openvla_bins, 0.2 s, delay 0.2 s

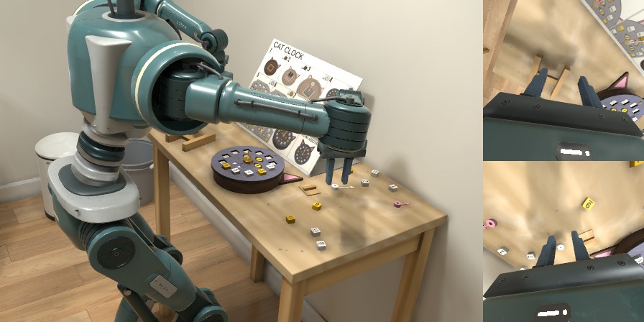R 243 46 1368, -5 88 48, -98 4 -17, 31. L -87 -160 1636, -5 88 47, 83 30 -46, 60. Base. Camera 1519, 4 -88 -47

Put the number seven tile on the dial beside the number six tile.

154 122 149 129 135 132 72 128 128 128 128 128 128 139 128 128 128
